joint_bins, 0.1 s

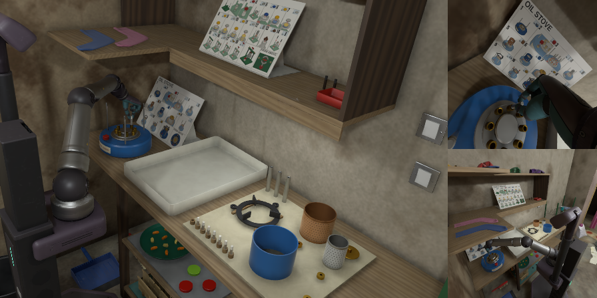R joints -57 55 -18 44 -12 55 49, 580 511 153, 1 0 -100, 100 9 1, 0, tips 16 36 124, 16 54 126, 6 45 63, -11 43 56, -22 42 51. Torso joints 566. Base. Camera -363 -1188 1008, 61 64 -46, 75 -65 9

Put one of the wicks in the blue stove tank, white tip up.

128 128 128 129 128 127 129 0 128 128 128 128 128 128 128 128 128 128 128 128 128 128 128 128 128 128 128
